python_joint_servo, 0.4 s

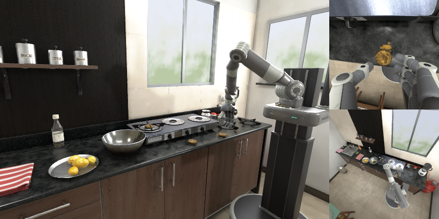R joints 33 52 -60 130 62 63 14, 137 -399 930, 16 0 -99, -99 0 -16, 56, tips 0 -41 176, 30 38 178, 0 38 178, -30 38 178. Torso joints 861. Base. Camera 1310 498 1346, -53 -82 -21, -84 54 1
arm.servo_j([0.579, 0.906, -1.042, 2.266, 1.080, 1.093, 0.240])
arm.gripper.move(0.056)
arm.move_thumb(0.000, -0.041, 0.176)
arm.move_index(0.030, 0.038, 0.178)
arm.move_middle(0.000, 0.038, 0.178)
arm.move_ring(-0.030, 0.038, 0.178)
torso.move(0.861)
base.move(0.000, 0.000, 0.000)

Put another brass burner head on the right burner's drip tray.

arm.servo_j([0.645, 0.982, -0.948, 2.258, 1.215, 1.064, 0.141])
arm.gripper.move(0.058)
arm.move_thumb(0.000, -0.042, 0.176)
arm.move_index(0.030, 0.039, 0.179)
arm.move_middle(0.000, 0.039, 0.178)
arm.move_ring(-0.030, 0.040, 0.179)
